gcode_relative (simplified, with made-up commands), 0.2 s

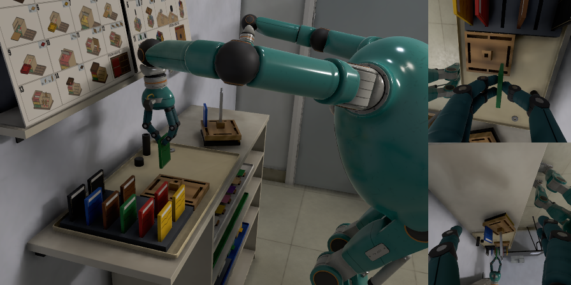R 619 -221 173, -14 55 -82, -97 -23 1, 126, tips 0 -75 146, 12 74 147, -12 74 147. L 523 411 148, -11 -2 -99, 96 26 -11, 3, tips 0 11 145, 12 -9 147, -12 -9 146. Base. Camera -141 1273 611, 46 -79 -40, -86 -51 3

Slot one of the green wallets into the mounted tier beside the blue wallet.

T2 G91 G1 X11.7 Y-52.2 Z-1.0 A2.6 B1.2 C4.2 S0.0
